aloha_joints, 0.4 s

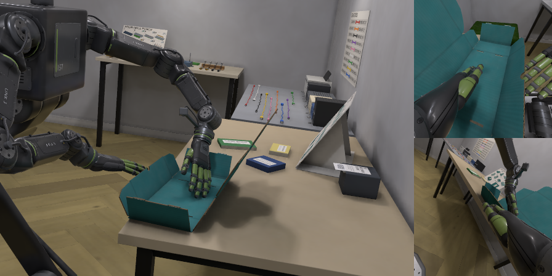R joints 25 48 -87 129 -17 -43 59, 265 -24 762, 19 24 -95, 64 70 31, 30, tips 56 104 74, 27 143 97, 4 154 101, -17 145 98, -39 120 89. L joints 74 33 -106 77 123 -46 -22, 434 75 783, -52 -13 -84, -52 83 19, 30, tips 56 -104 74, 27 -144 97, 4 -153 102, -22 -148 93, -40 -122 85. Torso joints 418. Base. Camera 681 -1288 1293, -12 96 -26, 98 15 11
[1.287, 0.578, -1.844, 1.347, 2.150, -0.804, -0.388, 0.31, 0.056, -0.104, 0.074, 0.027, -0.144, 0.097, 0.004, -0.153, 0.102, -0.022, -0.148, 0.093, -0.040, -0.122, 0.085, 0.434, 0.833, -1.526, 2.249, -0.296, -0.747, 1.035, 0.31, 0.056, 0.104, 0.074, 0.027, 0.143, 0.097, 0.004, 0.154, 0.101, -0.017, 0.145, 0.098, -0.039, 0.120, 0.089, 0.418, 0.000, 0.000, 0.000]

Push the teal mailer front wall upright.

[1.291, 0.556, -1.863, 1.313, 2.151, -0.834, -0.355, 0.31, 0.055, -0.103, 0.075, 0.027, -0.143, 0.097, 0.005, -0.153, 0.103, -0.034, -0.138, 0.101, -0.040, -0.122, 0.085, 0.683, 0.747, -1.509, 2.184, 0.119, -0.870, 0.904, 0.31, 0.056, 0.104, 0.074, 0.027, 0.143, 0.097, 0.004, 0.154, 0.101, -0.017, 0.145, 0.098, -0.041, 0.123, 0.084, 0.418, 0.000, 0.000, 0.000]
